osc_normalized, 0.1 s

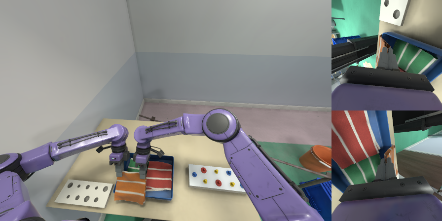R 297 126 923, -59 2 -81, -81 3 59, 4. L 300 243 923, -59 -2 -81, 81 -2 -59, 4. Base. Head 3 44. Camera 132 5 1535, 72 4 -70, 5 -100 0

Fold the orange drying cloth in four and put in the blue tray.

[0.039, -0.002, -0.025, -0.005, -0.023, -0.001, 0.92, 0.043, -0.001, -0.030, -0.012, -0.026, 0.001, 1.00, 0.000, 0.000, 0.000, 0.000, 0.000]
